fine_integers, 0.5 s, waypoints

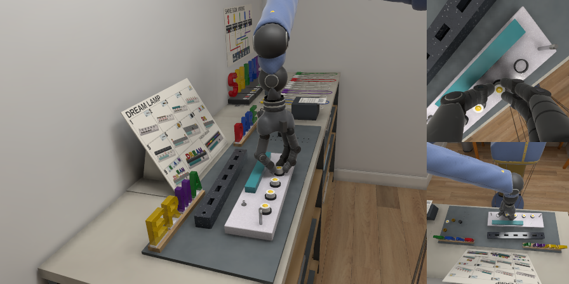R 564 -46 924, -3 -1 -100, -72 -69 3, 11, tips 0 -18 176, 15 14 177, -15 18 177. Base. Camera 372 836 1392, 37 -84 -39, -92 -37 -9
56426,-4620,92374,28712,-12288,-456,1100,0,-1773,17560,1517,1386,17714,-1517,1769,17741,0,0,0

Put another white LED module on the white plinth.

56389,-4695,92031,28715,-12295,-440,0,0,124,16662,1517,166,17231,-1517,3,16972,2,4,7
